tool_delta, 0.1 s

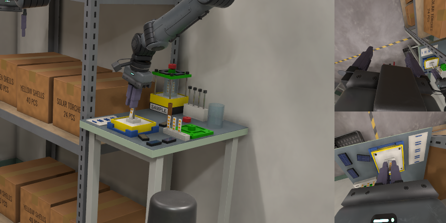R -84 456 1818, -15 98 15, -68 -21 70, 11. L -532 267 1931, 0 100 0, 97 0 24, 94. Base. Camera 1339, 2 25 97, 100 -8 0

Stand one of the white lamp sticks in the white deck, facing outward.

R501500503500500500496 L500500500
